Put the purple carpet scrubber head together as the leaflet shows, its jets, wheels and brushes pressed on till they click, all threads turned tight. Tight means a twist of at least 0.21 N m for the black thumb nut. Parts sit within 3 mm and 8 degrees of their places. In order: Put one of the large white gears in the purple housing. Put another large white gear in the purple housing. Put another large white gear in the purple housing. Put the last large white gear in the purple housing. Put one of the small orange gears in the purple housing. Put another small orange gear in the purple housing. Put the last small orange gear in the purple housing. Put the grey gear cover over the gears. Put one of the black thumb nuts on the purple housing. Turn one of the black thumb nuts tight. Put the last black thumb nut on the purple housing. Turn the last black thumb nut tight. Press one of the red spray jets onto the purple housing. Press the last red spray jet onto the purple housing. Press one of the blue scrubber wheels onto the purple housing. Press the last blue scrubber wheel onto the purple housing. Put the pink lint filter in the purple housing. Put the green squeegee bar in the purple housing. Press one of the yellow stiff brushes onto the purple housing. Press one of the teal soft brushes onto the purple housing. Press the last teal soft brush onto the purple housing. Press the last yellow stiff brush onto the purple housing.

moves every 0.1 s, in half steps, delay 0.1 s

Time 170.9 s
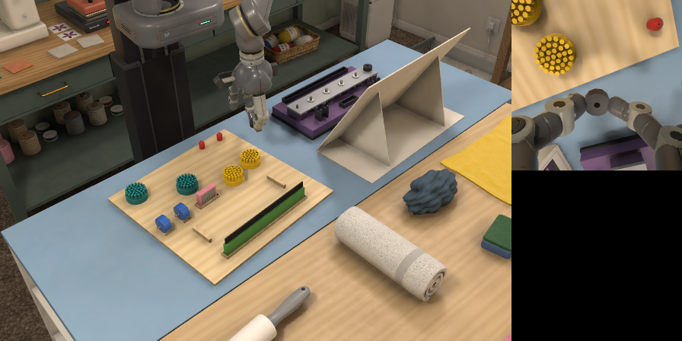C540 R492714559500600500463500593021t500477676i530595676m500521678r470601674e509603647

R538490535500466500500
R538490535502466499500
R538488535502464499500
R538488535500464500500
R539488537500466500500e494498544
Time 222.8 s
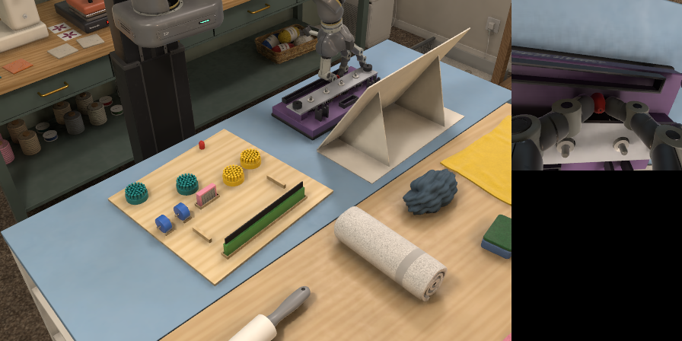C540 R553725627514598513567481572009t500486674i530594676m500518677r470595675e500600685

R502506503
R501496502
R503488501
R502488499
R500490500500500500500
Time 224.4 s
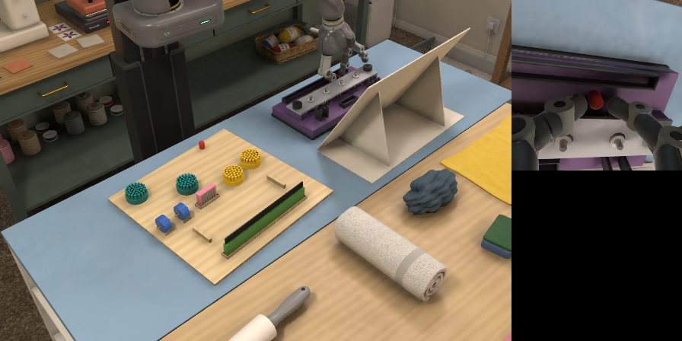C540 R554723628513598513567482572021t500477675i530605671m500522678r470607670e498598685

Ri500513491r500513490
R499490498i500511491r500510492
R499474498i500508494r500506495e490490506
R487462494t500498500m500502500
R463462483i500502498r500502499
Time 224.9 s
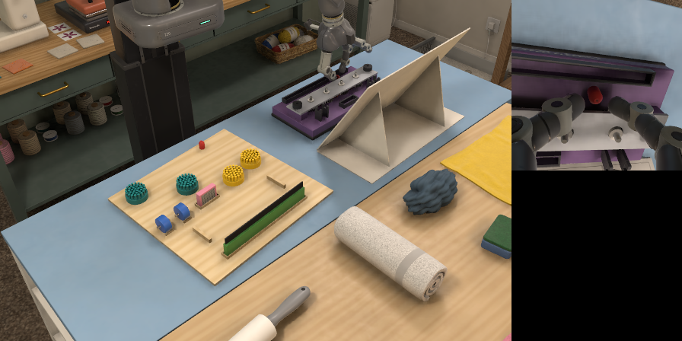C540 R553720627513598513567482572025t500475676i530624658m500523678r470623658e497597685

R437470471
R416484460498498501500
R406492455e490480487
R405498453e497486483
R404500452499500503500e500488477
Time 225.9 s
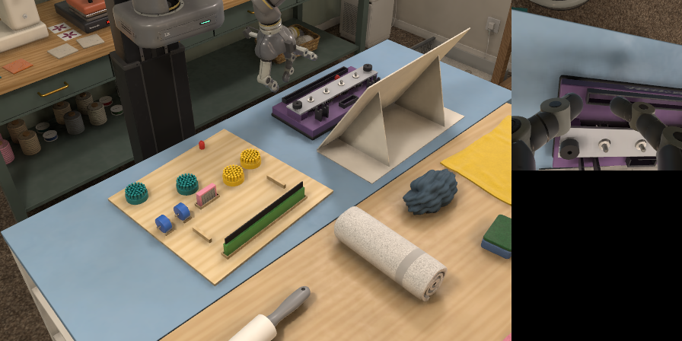C540 R507714603512598513566482573028t500473676i530624657m500524678r470625657e493586674

R413500439498500504500
R415500435
R416500432e523514427
R419498430499500503500e522520422
R421498429e516518417
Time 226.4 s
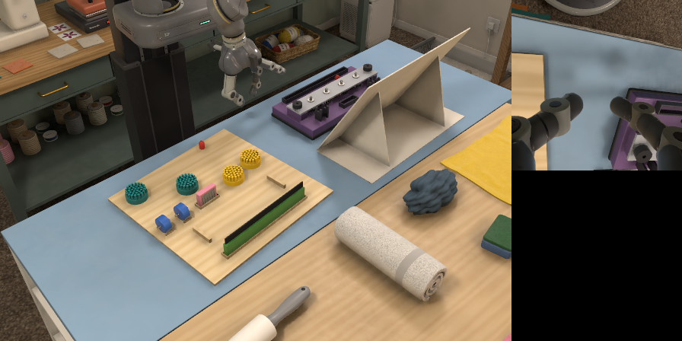C540 R483714585511599512565484574028t500473676i530624657m500524678r470625657e498587656

R421500429497498502500e507518413
R422502428e502520409
R421502427e497522405
R427506432e493524410
R437512445
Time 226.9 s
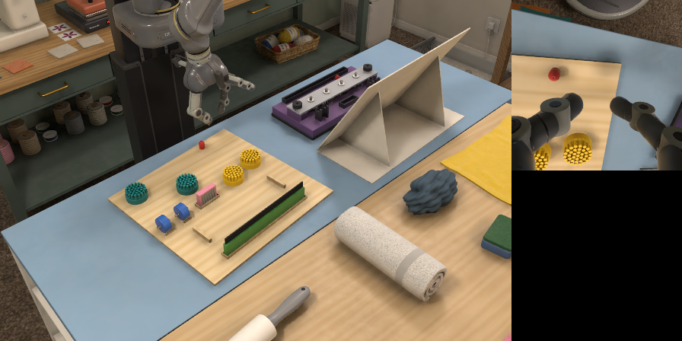C540 R461714565510599511565485575028t500473676i530624657m500524678r470625657e500592630

R458522463
R482530483
R498528497
R501512502
R501502502498500501500
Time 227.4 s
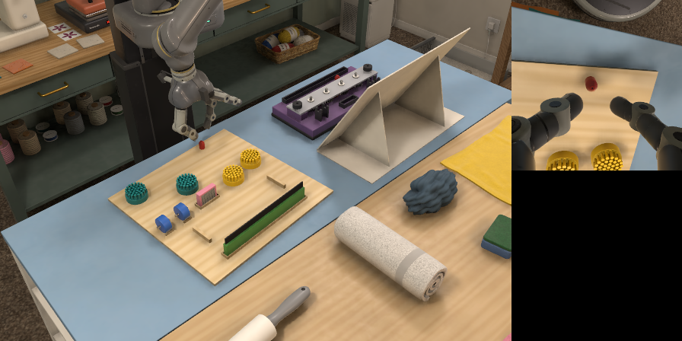C540 R454720558510599511565485575028t500473676i530624657m500524678r470625657e499598615

hold
hold
R498516501
R495532503
R497538502
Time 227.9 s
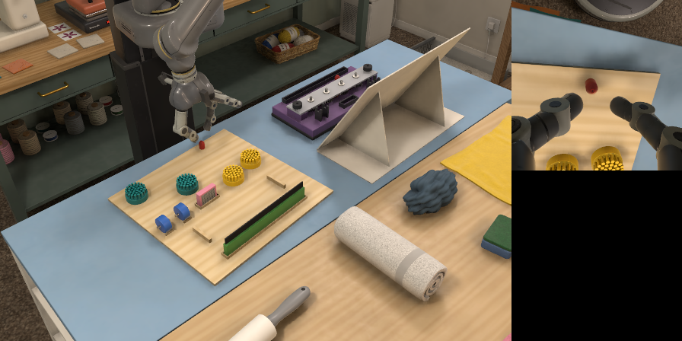C540 R454723558510599511565486575028t500473676i530624657m500524678r470625657e500599615

R500536500e511528488
R500530500e512526493
R500522500e508516495
R498510501e502506496
R500502500500500500500
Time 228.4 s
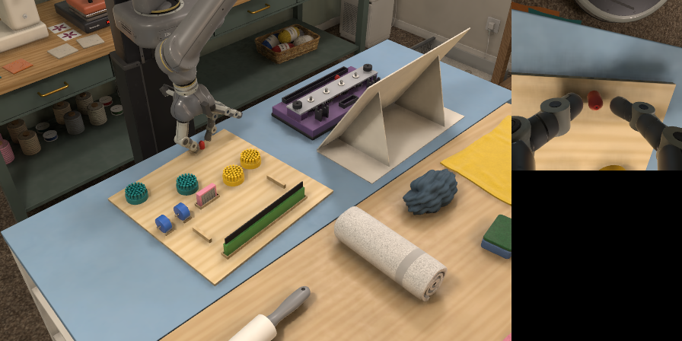C540 R454731559509599511565486575028t500473676i530624657m500524678r470625657e502606611

R500500500
Rt500503500m500497500
Rt500504500m500496500
Rt500504500
Rt500504500m500496500
Rt500504500m500496500
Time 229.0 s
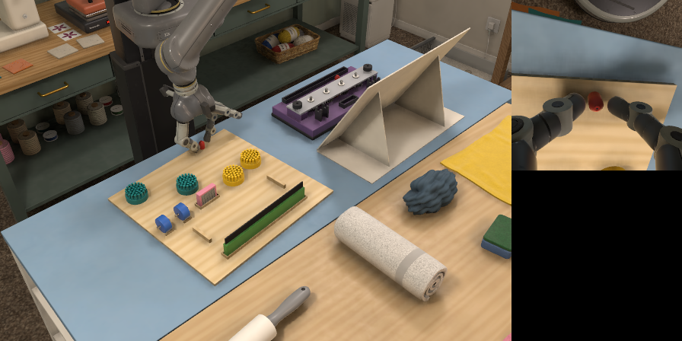C540 R453731559509599511565486575022t500476675i530624657m500521678r470625657e502606611

Rt500504500m500496500
Rt500504500m500496500
Rt500504500m500496500
Rt500502499m500496498
Rt500509497i500496504m500485494r500496503
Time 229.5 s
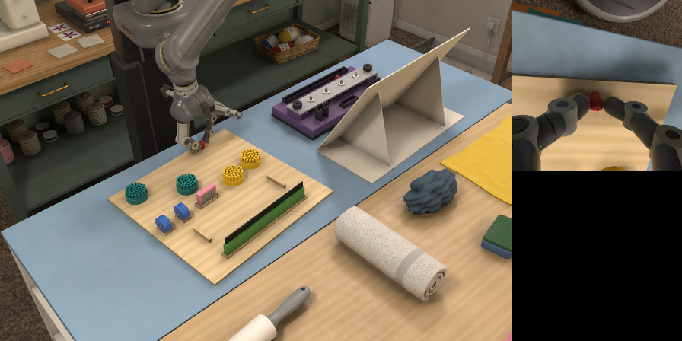C540 R453731559509599511565486575013t500481676i530624657m500517678r470625657e502606611

Rt500515493i500493505m500476488r500493506
Rt500518492i500493506m500474487r500493506
Rt500518492i500492506m500474488r500492506
Ri500492506r500492506
Ri500492505r500492506
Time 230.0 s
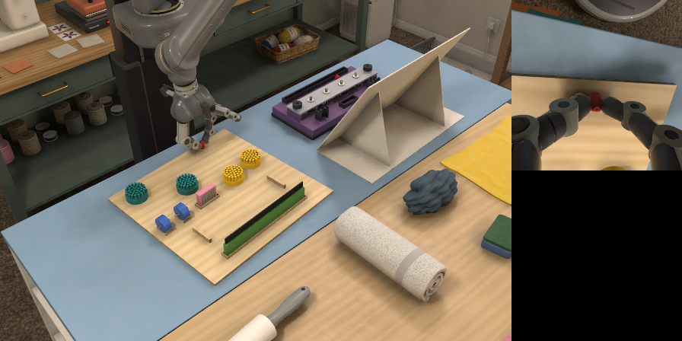C540 R453731559509599511565486575010t500482675i530618662m500515677r470618663e502606611

Ri500492505r500492505
Ri500492505r500492505
R500498500i500492505r500493504
R500484500i500492505r500493504
R504468502i500492504r500494503
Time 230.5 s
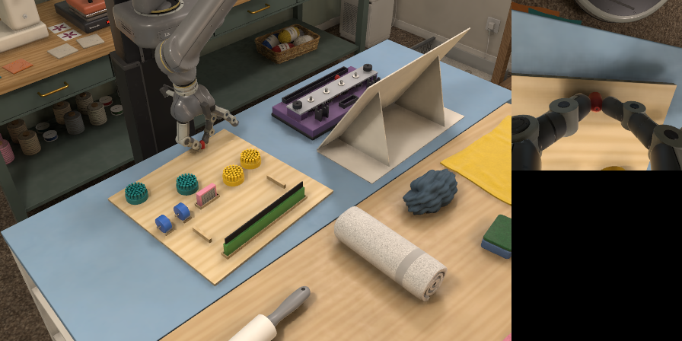C540 R453731559509599511565486575010t500482675i530605671m500515677r470605672e502606611

R519460512i500492504r500495502
R538460523
R559470538r500496502
R577482548e511474585
R584486551e509478586
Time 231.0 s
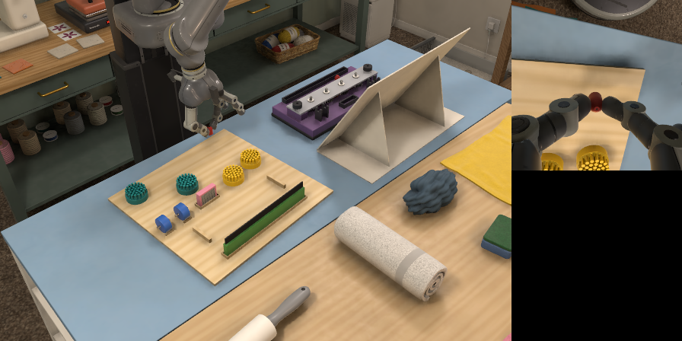C540 R462721564509599510565486575010t500482675i530595676m500515677r470597675e502597624

R584488551502502499500e502478583
R584490551e496480578
R585490553e493480575
R586490555501500497500e491482572
R585490553e487484567
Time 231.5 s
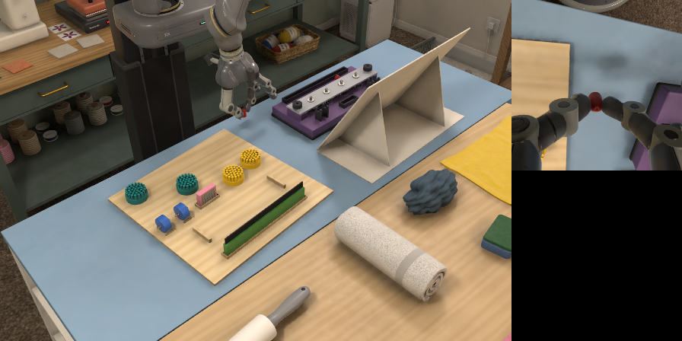C540 R485718579510599511566486574010t500482675i530595676m500515677r470595676e502591647

R584488551503502498500e486486561
R584488551e483488556
R584490551e483490553
R585490553501500497500e486492549
R585490553e488496545
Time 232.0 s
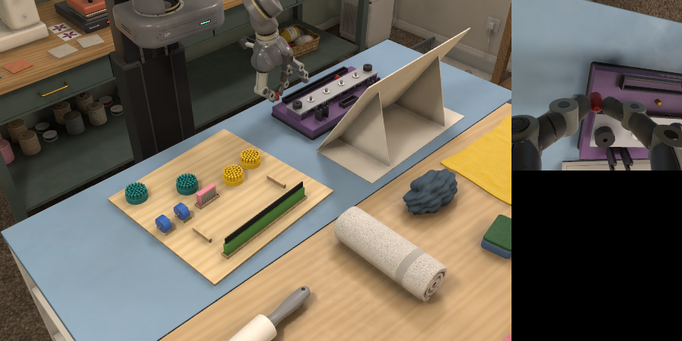C540 R506715592511599511566484573010t500482675i530595676m500515677r470595676e498588665

R581492551501500497500e488500538
R569502542e495506526
R552512531e503512517
R529524517e510516505
R508530505e514518496
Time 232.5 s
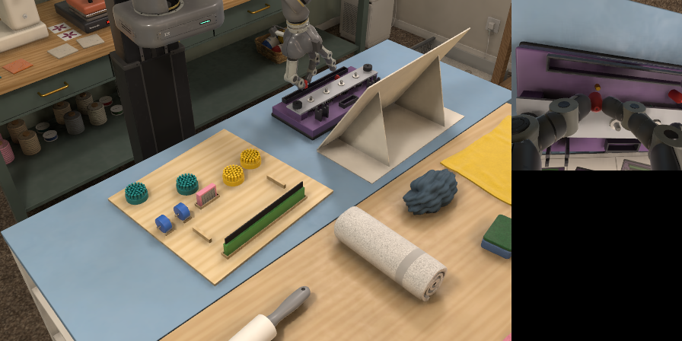C540 R528715607512599511566484573010t500482675i530595676m500515677r470595676e496589675

R499520498
hold
hold
R498500501
hold
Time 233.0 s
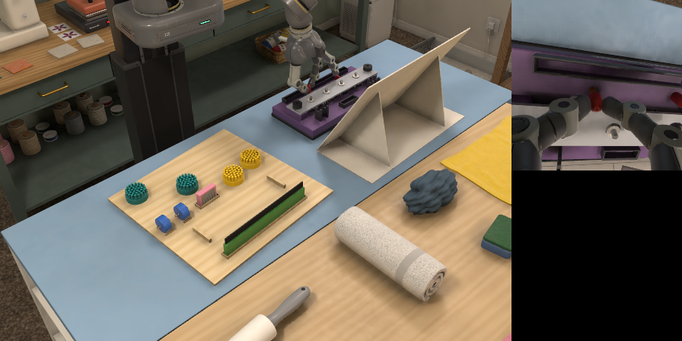C540 R530719607512599512566483573010t500482675i530595676m500515677r470595676e498591674

R498508501502500499500
R497514499
R499516498
R499516498
R500514500
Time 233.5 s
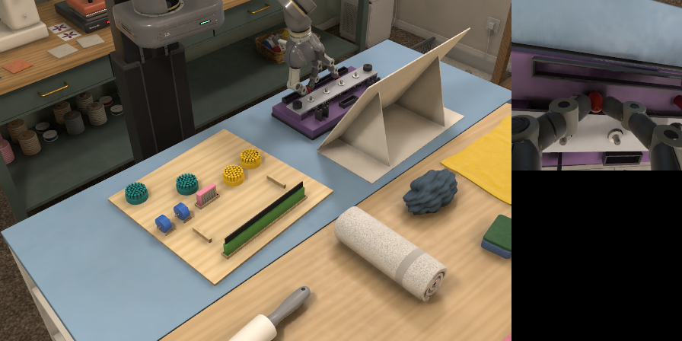C540 R529721607512598512566482573010t500482675i530595676m500515677r470595676e499593673

R500510500
R500506500
hold
hold
R499506498t500521490m500470485
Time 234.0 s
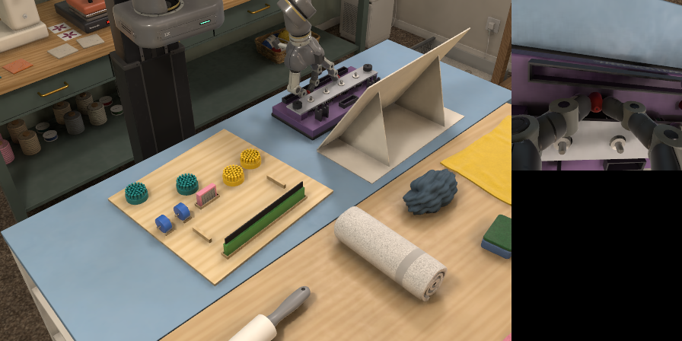C540 R529724607513598512566482573010t500482675i530595676m500515677r470595676e500594673

R499510498t500525488m500465481
R500514500m500464480
R500518500m500463480r500499500
R500524500
R500526500501500502500
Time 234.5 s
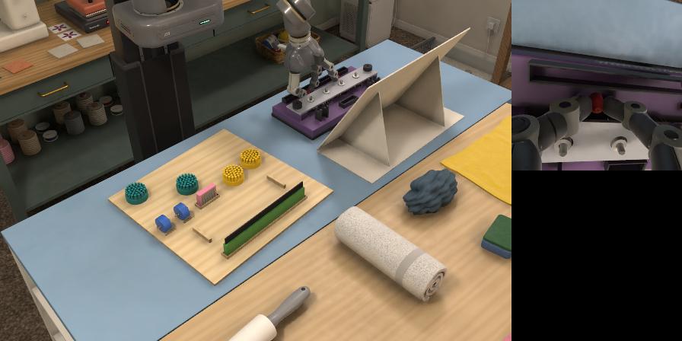C540 R529725607513598512566482573009t500484674i530595676m500515677r470596676e501594672

R501526502
hold
R501516502
R501506502
R501496502e500502504
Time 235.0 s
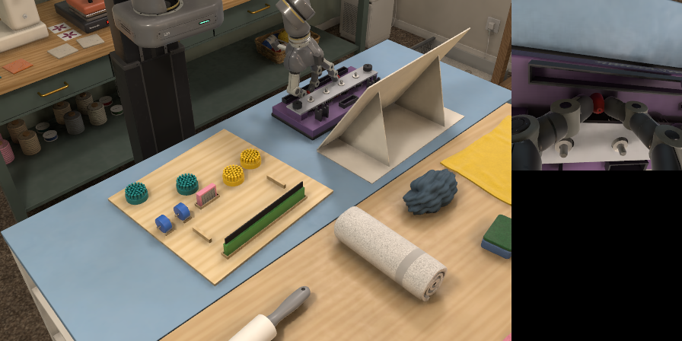C540 R529725607513598512567482572009t500484673i530595676m500516677r470597675e501594672

R500490500
R500490500
hold
hold
R499492498t500513495m500480491
Rt500501500m500499500
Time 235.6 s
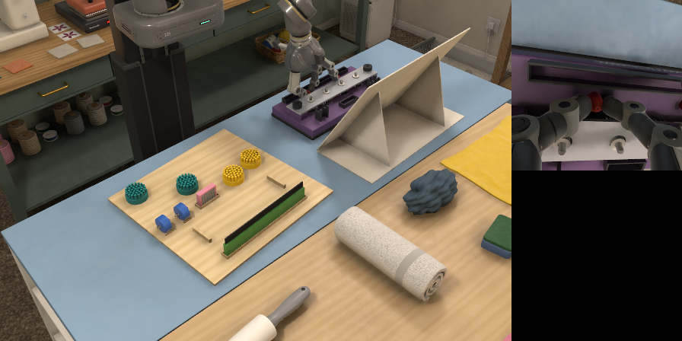C540 R530724607512598513567482573009t500483675i530595676m500515678r470595676e501594673

Rt500499500m500501500
Rt500498499m500502499
Rt500497499m500503499
Rt500496500m500504500
Rt500496500m500503500
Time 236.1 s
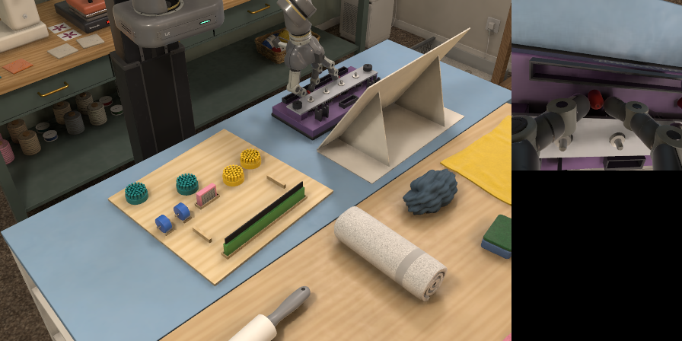C540 R529723607513598513567482573015t500480675i530595676m500518677r470595676e500594673

Rt500496500
hold
Rt500497500
R500490500t500498500
R500472500
R485460495500496500500t500488501i500515492m500510501r500515492
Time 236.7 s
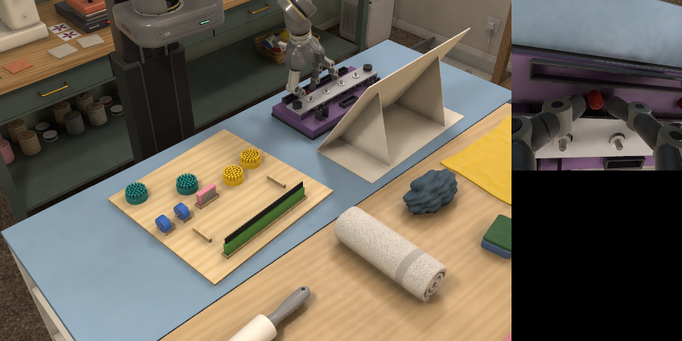C540 R529723607512598513567482573022t500476675i530595676m500521678r470595676e500593673

R459460488500486500500t500481501i500520489m500518501r500517491
R432470478500478500500t500485501i500520488m500516500r500517490
R412484468498474501500t500492501i500516489r500516489e495486480
R408494454499472503500t500498500i500511491r500513490e507500465
R413498439499472503500r500509492e517508447
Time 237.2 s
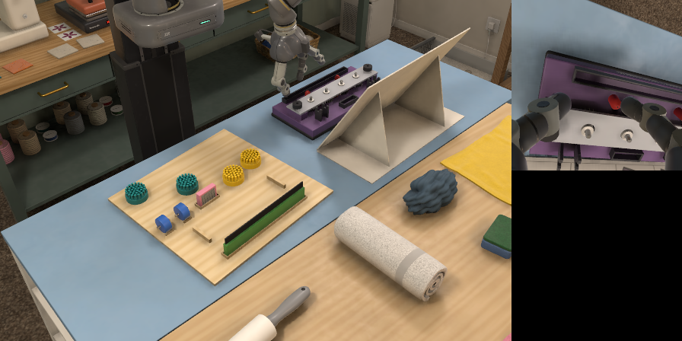C540 R519714603511598514557482580053t500460676i530615665m500536678r470612667e495586671

R422498424499472503500i500504496e523512434
R431500416498472501500r500505496e524520421
R441500409498472501500r500505496e522524418
R448500405498470501500e520526415
R450498404498472501500r500503497e515528415
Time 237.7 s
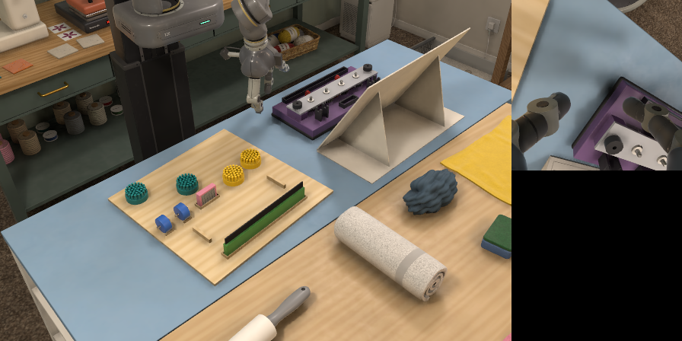C540 R495713581506599516530483594055t500460676i530624657m500538678r470622660e501590651

R450498404498472501500
R450500404498472501500
R450500404496472500500
R448498405496472500500
R446498406498472501500e490530419
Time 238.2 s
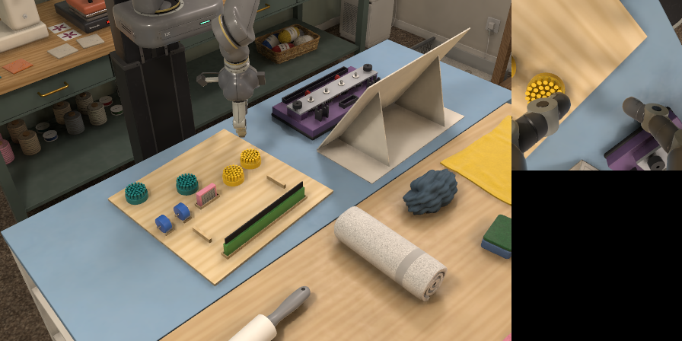C540 R482713554501599516502484599055t500460676i530624657m500538678r470625657e503597627

R445498407497472499500e486532421
R441500409497472499500
R438498412497472499500
R438498412496472500500
R440500410496472500500
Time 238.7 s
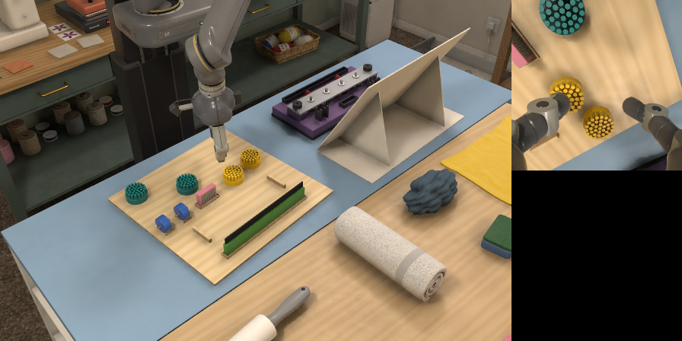C540 R466713528497599515475485596055t500460676i530624657m500538678r470625657e497605603

R442498411497472499500
R441498409497472499500
R441498409497472499500e452534434
R443500408497472499500e448538436
R445500407496472498500
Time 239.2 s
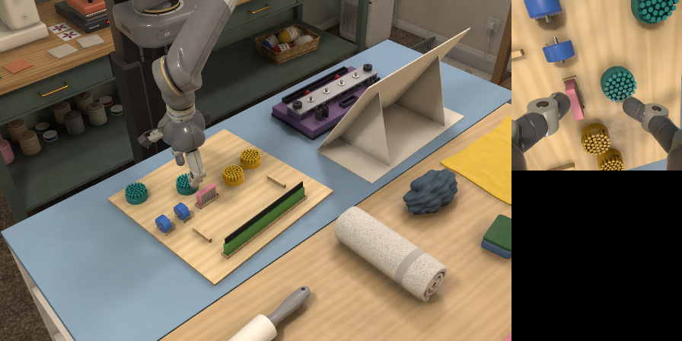C540 R451712505494599513452486586055t500460676i530624657m500538678r470625657e485613582

R448504417496474498500
R455512427496478500500
R471522450496484500500
R491532478497490499500
R500528496
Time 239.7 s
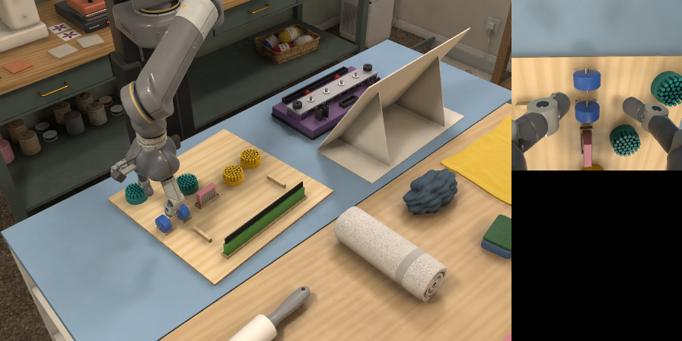C540 R437715482491599510431487571055t500460676i530624657m500538678r470625657e469623567

R503512501497500499500
hold
hold
R500500500
R500508500
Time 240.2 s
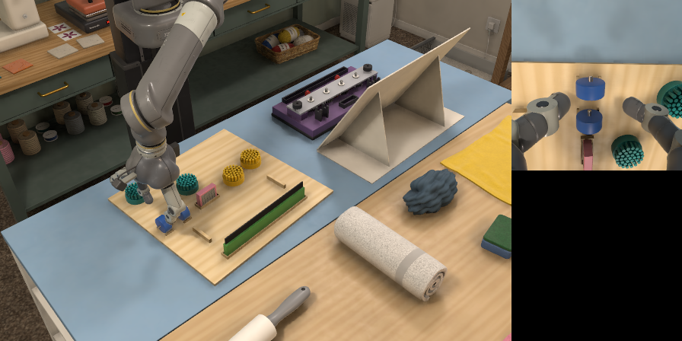C540 R437719481492599509430488570055t500460676i530624657m500538678r470625657e469625566

R502522499498500501500
R502534499
R503538501
R502532499
R500526500
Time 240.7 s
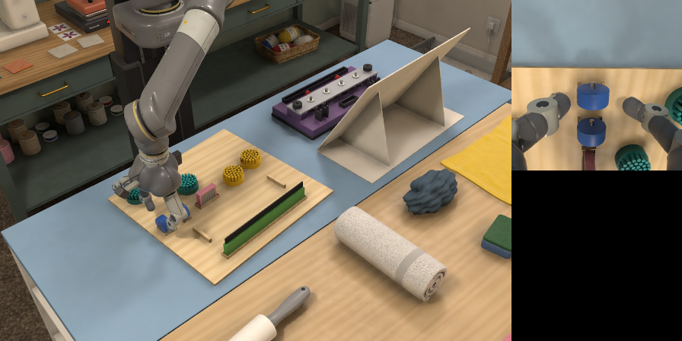C540 R437725481491599509430488570055t500460676i530624657m500538678r470625657e469628566

R500516500
R500506500
hold
Rt500504500m500496500
Rt500505500m500495500
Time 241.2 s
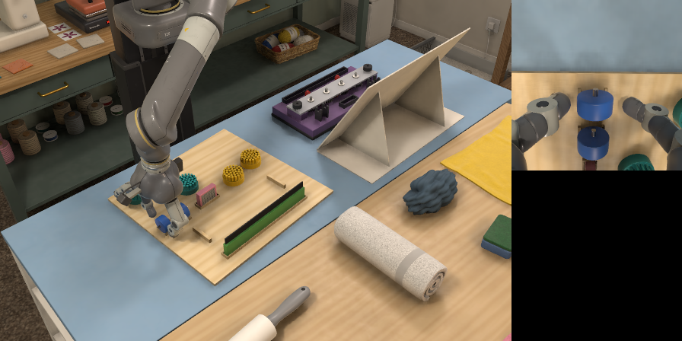C540 R437729481491599508430488570055t500460676i530624657m500538678r470625657e469631565

hold
Rt500505500m500495500
Rt500505500m500495500
Rt500505500
Rt500505500m500496500
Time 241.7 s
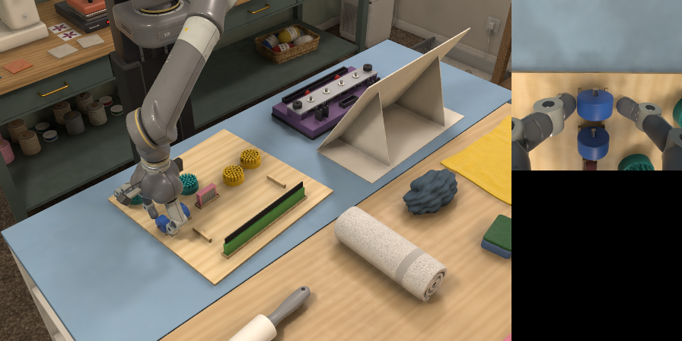C540 R437729481491599508430488570041t500467676i530624657m500531678r470625657e469631565

Rt500505500m500496500
Rt500499500m500496500
Rt500501500m500500501
Rt500506498i500498502m500491497r500497502
Rt500514496i500495505m500483494r500493506
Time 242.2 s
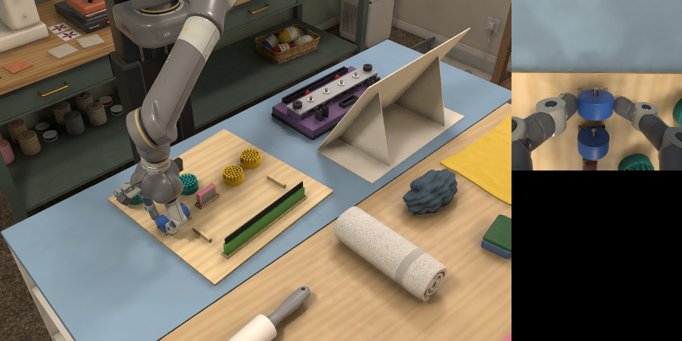C540 R437729481491599508430488570036t500468676i530624657m500528678r470625657e469630565

Rt500518495i500493506m500476491r500493506
Rt500517495i500492506r500492506
Ri500492506m500476492r500492506
Ri500492506r500492506
Ri500492505r500492505
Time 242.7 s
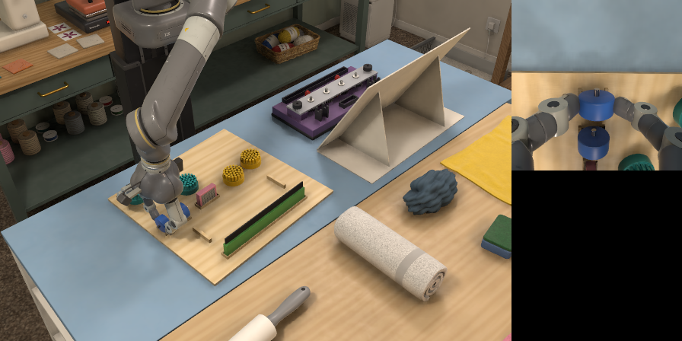C540 R437729481491599508430488570032t500471675i530614665m500526678r470613666e469630565

R500498500i500492505m500476491r500492505
R500484500i500492505r500492505
R500464500i500492505r500492505
R502440503i500492505r500492504
R509428511500502500500
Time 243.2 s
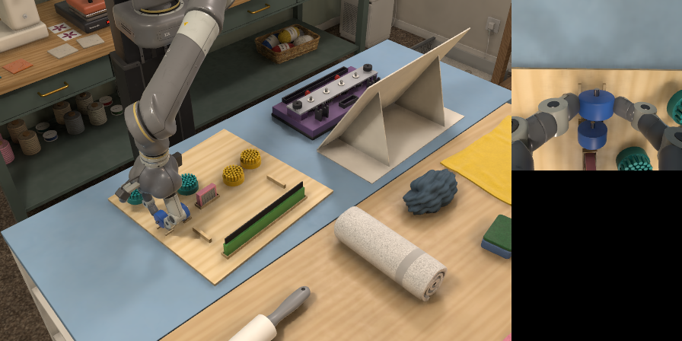C540 R437724481491599508430488570032t500471675i530602673m500526678r470601673e469628566

R535436533
R560452555i500499500r500497501
R576472568501500502500
R579486571502502503500e570476567
R579494571i500498500e566484568
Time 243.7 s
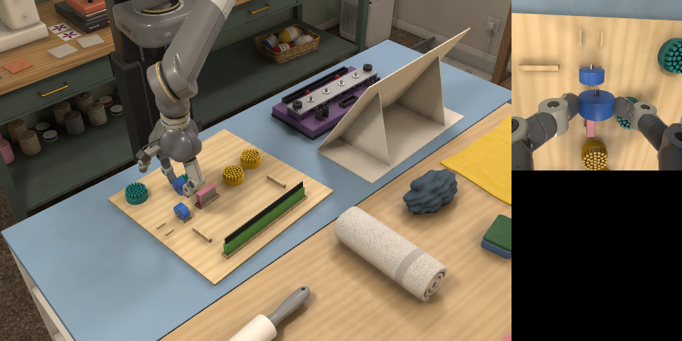C540 R450710494491599508431488571032t500471675i530598675m500526678r470595676e480615578

R579496571
R578496572501502502500i500497501
R578496572
R579496573503502501500
R578496572504502502500
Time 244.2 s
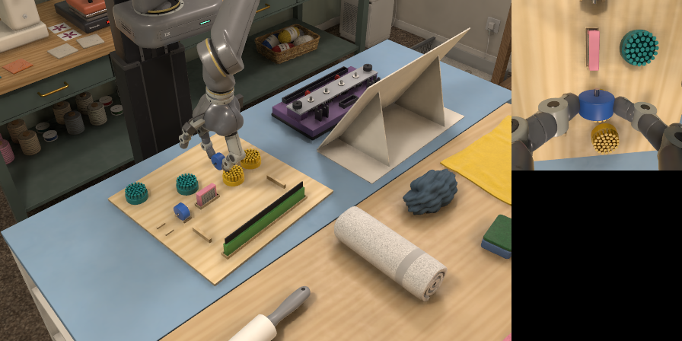C540 R472709514490599508432488572032t500471675i530595676m500526678r470595676e496609598

R578496572
R579496571501502502500e530490571
R579494571501502502500e527492570
R578496572e521490567
R577496570503502501500e517490565
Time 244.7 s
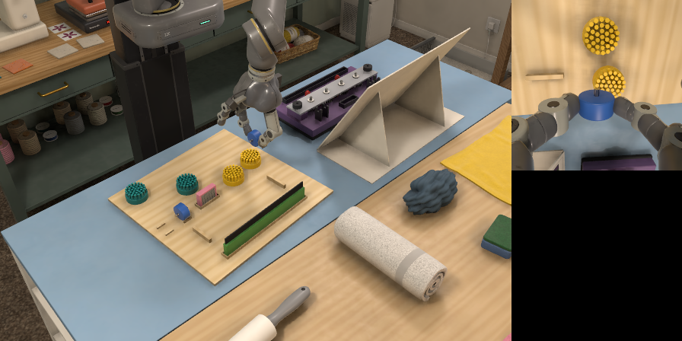C540 R494708534488599508434486574032t500471675i530594676m500526678r470595676e505605619

R578496572
R579496571501502502500
R579496571501502502500
R577494570501502502500
R577496570
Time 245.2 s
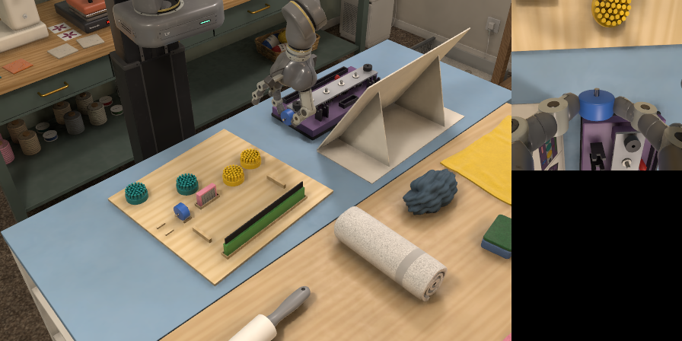C540 R513707552487599509435485575032t500471675i530594676m500526678r470595676e508602637

R578496572503502501500
R578496572e503504543
R578496569501500502500
R577496570501502502500
R578496572
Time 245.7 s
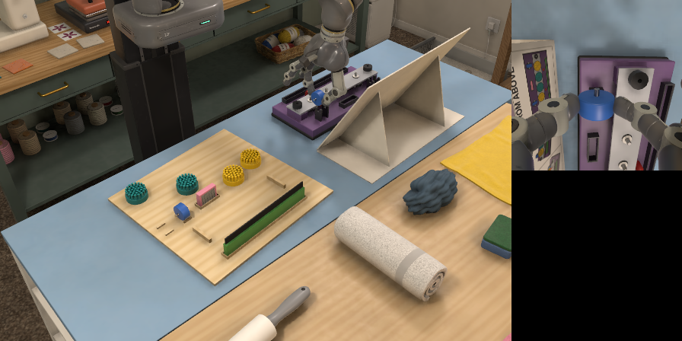C540 R537705575486599510437483576032t500471675i530594676m500526678r470595676e508602651

R578496572501502502500
R578496572
R578496569
R578494569
R577496570503502501500
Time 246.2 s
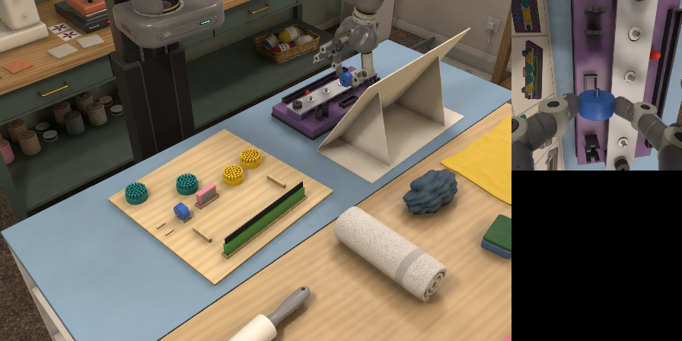C540 R558704595484598510438482577032t500471675i530594676m500526678r470595676e509604659

R578498572e509524511
R576500568
R567506562
R553514547500502500500
R528526525
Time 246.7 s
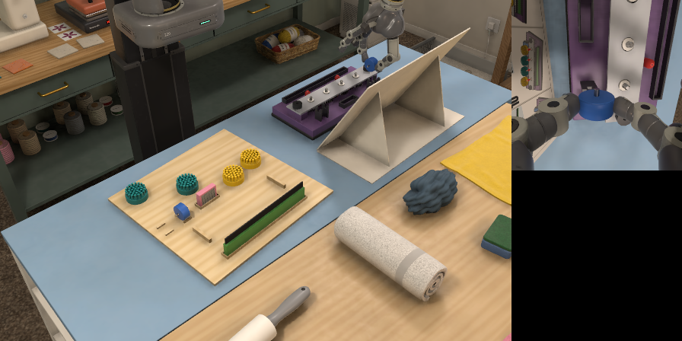C540 R578705614483598511439481577032t500471675i530594676m500526678r470595676e511610661

R509532506
R499520498
hold
R500500500
hold
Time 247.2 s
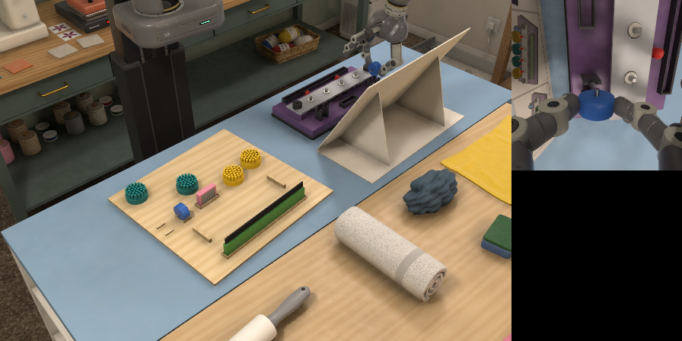C540 R580710615483598511440481578032t500471675i530594676m500526678r470595676e513614661

hold
R497506499502498499500
R497512499503496498500
R500514500
R500514500
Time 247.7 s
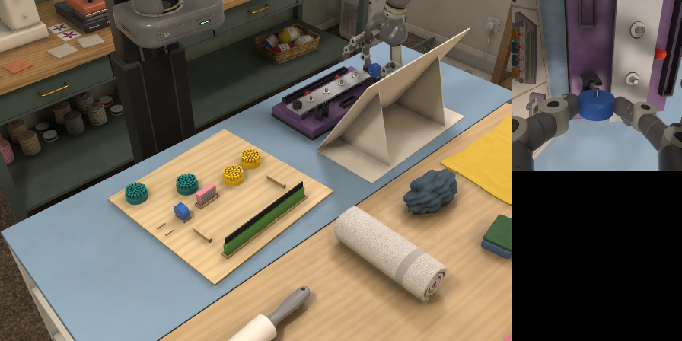C540 R580712616484598512438481576032t500471675i530594676m500526678r470595676e513615661

R500514500
R500512500
R500512500
R500510500
R500506500
